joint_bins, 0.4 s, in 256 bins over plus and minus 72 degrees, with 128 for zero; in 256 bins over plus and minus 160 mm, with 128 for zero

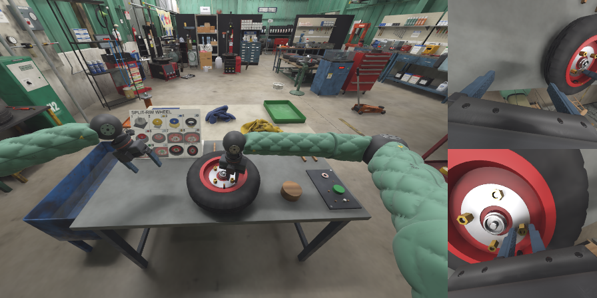R joints 77 39 -88 124 -103 90 -75, 592 -62 885, 0 0 -100, -35 -94 0, 27. L joints 74 72 -76 126 -83 76 48, 603 303 968, 0 -34 -94, -6 -94 34, 110. Torso joints 656. Base. Camera 147 -1 1427, 77 -4 -63, -5 -100 0

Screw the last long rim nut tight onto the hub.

133 128 123 128 129 124 45 0 128 128 128 128 128 128 128 255 128 128 128 128
